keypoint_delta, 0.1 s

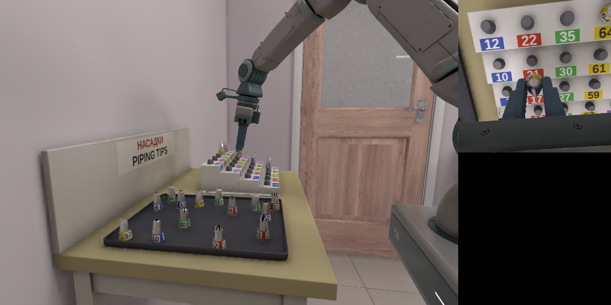R 34 104 794, -17 99 2, 18 1 98, 19. Camera 233, 0 16 99, 100 1 0

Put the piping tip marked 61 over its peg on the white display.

R499509558499501504497500495
